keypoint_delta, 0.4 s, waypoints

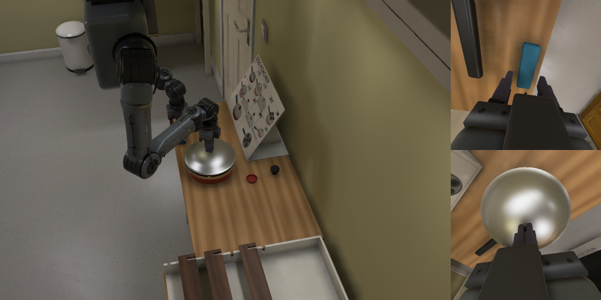R -77 1308 1352, 0 100 1, -31 1 -95, 5. L -222 1379 1565, 0 100 0, -98 0 -20, 53. Base. Camera 1428, -1 70 72, 100 1 0

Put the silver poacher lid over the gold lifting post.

R500512500506500516495500484 B500500500
